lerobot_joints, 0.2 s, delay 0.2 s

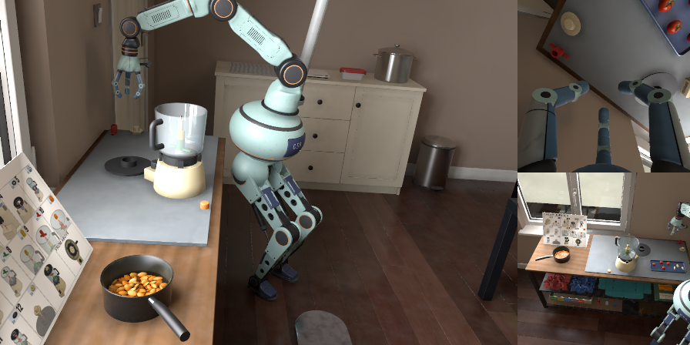R joints 135 53 68 9 63 -100, -480 -470 223, -4 -6 -100, 78 -63 1, 50, tips 0 -33 146, 28 17 146, -28 17 146. Torso joints 206. Base. Camera 931 -1665 694, -50 77 -39, 82 57 9
{"j1.pos": 134.6, "j2.pos": 53.2, "j3.pos": 67.7, "j4.pos": 9.1, "j5.pos": 62.5, "j6.pos": -99.9, "grip.pos": 35, "thumb_x.pos": 0.0, "thumb_y.pos": -33.2, "thumb_z.pos": 146.0, "index_x.pos": 28.1, "index_y.pos": 16.7, "index_z.pos": 146.1, "middle_x.pos": -28.3, "middle_y.pos": 16.6, "middle_z.pos": 146.5, "t1.pos": 206.5, "forward.pos": 0.0, "left.pos": 0.0, "turn_left.pos": 0.0}

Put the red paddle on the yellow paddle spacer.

{"j1.pos": 141.2, "j2.pos": 65.0, "j3.pos": 53.1, "j4.pos": 7.7, "j5.pos": 65.8, "j6.pos": -103.2, "grip.pos": 35, "thumb_x.pos": 0.0, "thumb_y.pos": -33.3, "thumb_z.pos": 146.0, "index_x.pos": 28.3, "index_y.pos": 16.7, "index_z.pos": 146.1, "middle_x.pos": -28.3, "middle_y.pos": 16.8, "middle_z.pos": 146.4, "t1.pos": 206.5, "forward.pos": 0.0, "left.pos": 0.0, "turn_left.pos": 0.0}
